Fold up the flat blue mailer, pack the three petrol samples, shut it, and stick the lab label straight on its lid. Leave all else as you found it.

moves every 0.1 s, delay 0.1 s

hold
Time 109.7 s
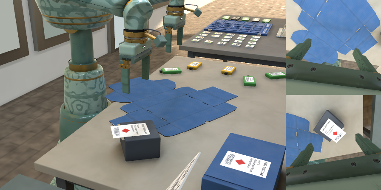C523 R494587472500600500456500410110e425510478 L530585568500600500456500410110e487541626

Le504500503
Le511499507
Le514498510
hold
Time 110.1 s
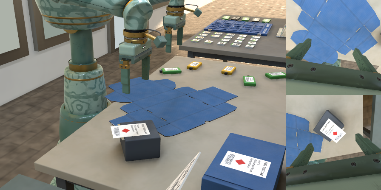C523 R494587472500600500456500410110e425510478 L530585568500600500456500410110e489541627

hold
hold
R499499500
hold
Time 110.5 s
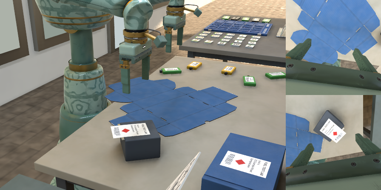C523 R494587472500600500456500410110e425510478 L530585568500600500456500410110e491540629

hold
B500501499
B500502499
B499502499
B499502498
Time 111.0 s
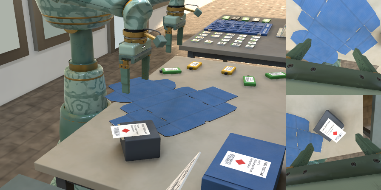C523 R494587472500600500456500410110e425510478 L530585568500600500456500410110e492540629

L499499501 B500502498
B500503498
B499503498
B499503498
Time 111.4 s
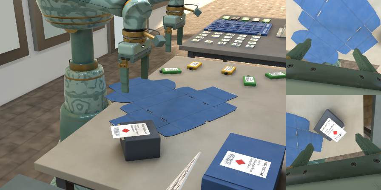C523 R493587473500600500455500411110e425510479 L530585568500600500456500410110e492540630

B499504497
B499504497
B499504497
B500504497
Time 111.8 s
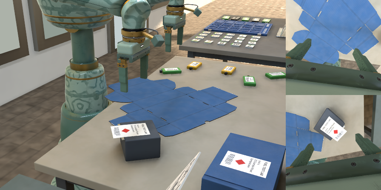C523 R492587474500600500454500411110e424510481 L530585569500600500455500411110e492540631

B500505497
B499505497
B499505496
B499505496
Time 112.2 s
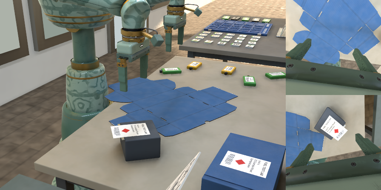C523 R492587475500600500454500411110e423510483 L530585570500600500454500411110e493540632

B499505496
B499505496
B499505496
B499505497
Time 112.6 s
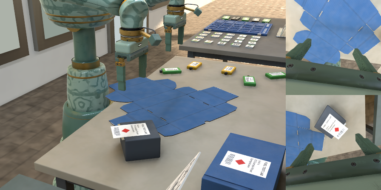C523 R491587477500600500452500412110e423510485 L530585571500600500453500412110e494540634

B499505497
B499505496
B499505496
B499505496
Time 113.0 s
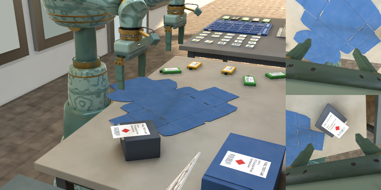C523 R490587479500600500452500413110e422510487 L531585572500600500452500412110e495540635

B499505496
B499505497
B499505497
B499505497
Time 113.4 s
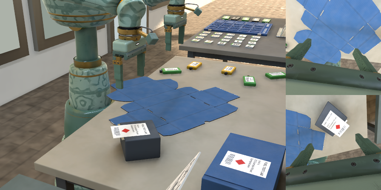C523 R489587480500600500451500413110e421510490 L531585574500600500451500413110e496540637

B499504497
B499504497
B499504497
B499503497
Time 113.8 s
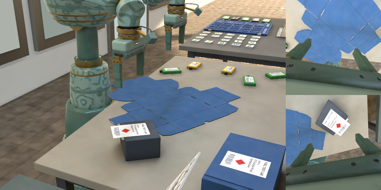C523 R489587482500600500450500414110e421510492 L531585575500600500450500413110e497540638

B499503497
B500503498
B500503498
B499503498
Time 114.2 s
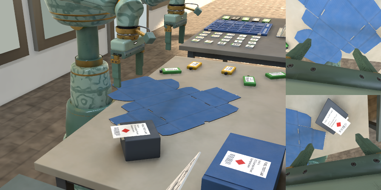C523 R488587482500600500449500414110e420510493 L531585575500600500450500414110e498540639

hold
B500501499
B500501499
hold
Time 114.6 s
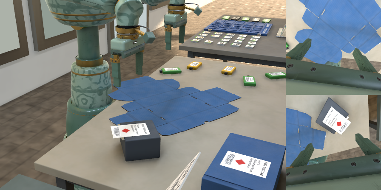C523 R488587483500600500449500414110e420510494 L531585576500600500449500414110e498540639

B500501500
hold
B500501499
B499502498
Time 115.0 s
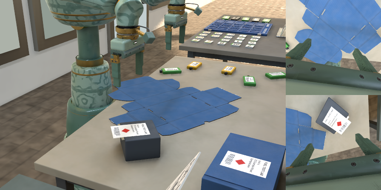C523 R488587483500600500449500414110e420510495 L532585576500600500449500414110e498540640

B499504497
B499505496
B499506496
B499507495
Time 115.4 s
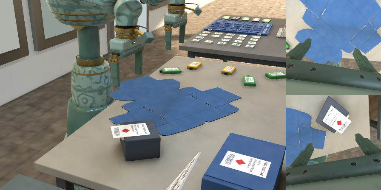C523 R487587484500600500448500415110e419510496 L532585576500600500448500414110e499540641

B498508494
B498509493
B498510493
B498510493
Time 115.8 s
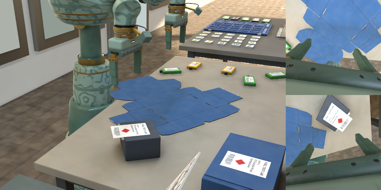C523 R486587487500600500446500416110e418510500 L532585578500600500447500415110e500540643

B498510493
B498510493
B499509493
B499508494
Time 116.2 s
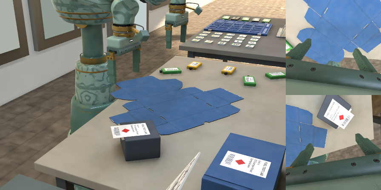C523 R484587490500600500444500417110e417510505 L533585580500600500445500417110e503540646

B498507495
B498506495
B499505496
B500504497
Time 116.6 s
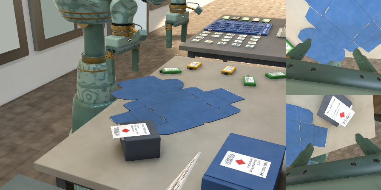C523 R483587493500600500443500418110e416510508 L533585582500600500444500417110e504540648

B500503498
hold
hold
B499502499
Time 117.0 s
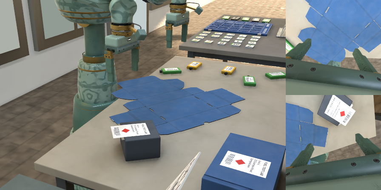C523 R483587493500600500442500418110e416510510 L534585582500600500443500418110e505540649

B499504498
B499505497
B499505496
B499507495
